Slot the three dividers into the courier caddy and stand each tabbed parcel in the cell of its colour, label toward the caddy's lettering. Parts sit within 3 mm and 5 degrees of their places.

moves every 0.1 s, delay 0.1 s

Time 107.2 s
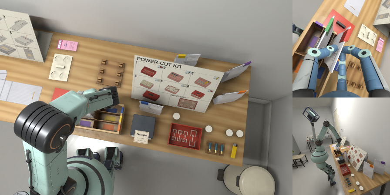C578 R424759303436576511515499599011t500481647i510506645m493507646e438637260

Rt500498500m490503501
Rt500502500i504502501
R500497500t500495500i509505501m492504501
R500485501500501500500m493504500
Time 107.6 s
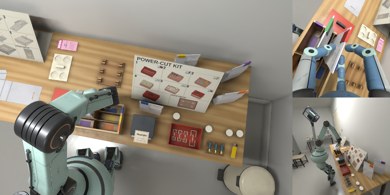C578 R424759303436576511515499599026t500477647i517510646m482511646e438637260

R504475502500503500500
R517472507501509499500i503502500
R529475512502514499500
R531481513502518500500
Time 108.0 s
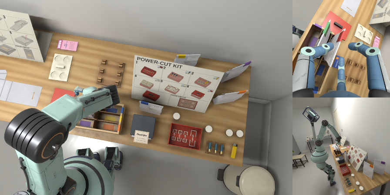C578 R427751304438577515521498598041t500471647i525514647m476514646e436633254

R528487512501519502500
R526489511500519502500
R524490510500519501500
R524491510501519500500
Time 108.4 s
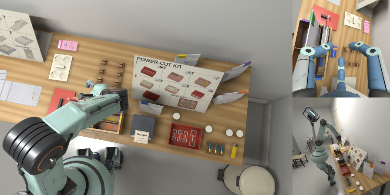C578 R440744310443575533547497588042t500471647i525514647m475515647e437630249

R523491510501518500500
R522491510501519500500
R522491510502519501500
R522492509502519500500
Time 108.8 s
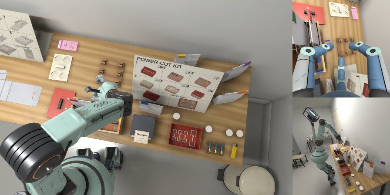C578 R450739315454575548570497572042t500471647i525515647m475515647e436629245

R521492509502519500500
R521491509502519500500
R521491509502518500500
R521491509502519500500
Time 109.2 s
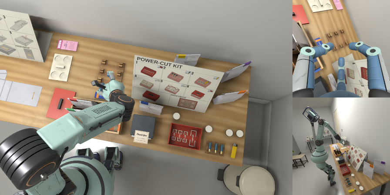C578 R460736319469573561587496549042t500471647i525515647m475515647e435627242

R520492510503519500500
R519492509503519500500
R520492509502518500500
R521491510502519500500
